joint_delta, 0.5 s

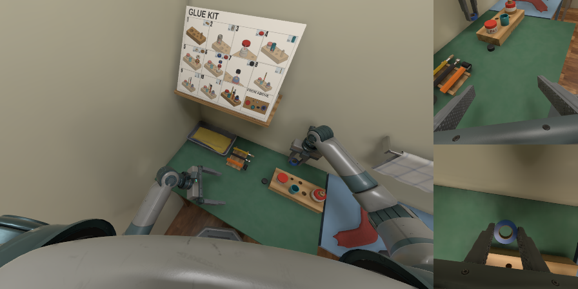R joints 25 42 -32 97 43 -93 51, 572 -385 74, 10 -4 -99, -39 -92 0, 45. L joints -10 14 -17 128 50 -82 -49, 364 14 119, 15 -75 -65, -98 -19 0, 127. Torso joints 854. Base. Head 6 54. Camera 126 6 799, 58 6 -81, 10 -100 0

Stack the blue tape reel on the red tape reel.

R394629570661580493549497 L500500500499500500500500 B500500500
